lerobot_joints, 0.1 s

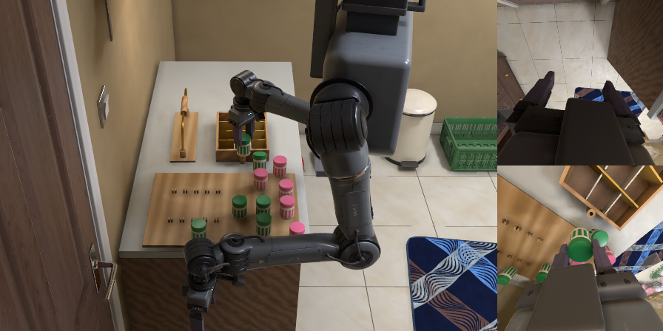R joints -7 -1 18 107 10 -100 3, 368 -375 997, 0 1 -100, -53 -85 -1, 45. L joints -17 -5 17 113 7 -95 -24, 310 344 972, 0 0 -100, 0 -100 0, 94. Torso joints 670. Base. Camera -6 1328 2253, 16 -77 -62, -98 -21 1
{"right_j1.pos": -6.6, "right_j2.pos": -0.8, "right_j3.pos": 18.4, "right_j4.pos": 106.7, "right_j5.pos": 10.1, "right_j6.pos": -100.4, "right_j7.pos": 3.3, "right_grip.pos": 48, "left_j1.pos": -17.4, "left_j2.pos": -4.8, "left_j3.pos": 16.8, "left_j4.pos": 113.0, "left_j5.pos": 6.9, "left_j6.pos": -95.0, "left_j7.pos": -24.3, "left_grip.pos": 100, "t1.pos": 669.7, "forward.pos": 0.0, "left.pos": 0.0, "turn_left.pos": 0.0}

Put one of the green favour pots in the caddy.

{"right_j1.pos": -2.6, "right_j2.pos": 0.3, "right_j3.pos": 26.2, "right_j4.pos": 103.0, "right_j5.pos": 8.7, "right_j6.pos": -100.9, "right_j7.pos": -3.1, "right_grip.pos": 44, "left_j1.pos": -17.4, "left_j2.pos": -4.7, "left_j3.pos": 16.7, "left_j4.pos": 113.0, "left_j5.pos": 6.9, "left_j6.pos": -95.0, "left_j7.pos": -24.2, "left_grip.pos": 100, "t1.pos": 669.7, "forward.pos": 0.0, "left.pos": 0.0, "turn_left.pos": 0.0}
